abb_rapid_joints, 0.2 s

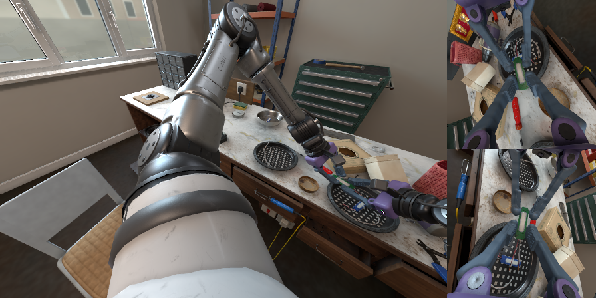R joints 54 -15 -46 57 -115 61 -79, 538 240 101, 4 82 -57, 84 28 47, 16. L joints -45 130 13 114 29 2 -147, 521 280 107, 54 -48 -69, -84 -26 -47, 16. Torso joints 176. Camera 65 81 495, 22 73 -64, 96 -29 0
T_ROB_R: MoveAbsJ [53.7,-15.2,-45.8,56.5,-114.9,61.4,-78.8], vmax, fine, tool0;
T_ROB_R: g_MoveTo 16.3;
T_ROB_L: MoveAbsJ [-44.6,130.1,12.8,114.2,29.3,2.3,-147.3], vmax, fine, tool0;
T_ROB_L: g_MoveTo 15.8;
Set_torso [175.8];

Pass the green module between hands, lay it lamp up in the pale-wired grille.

T_ROB_R: g_MoveTo 0.0;
T_ROB_L: g_MoveTo 39.9;
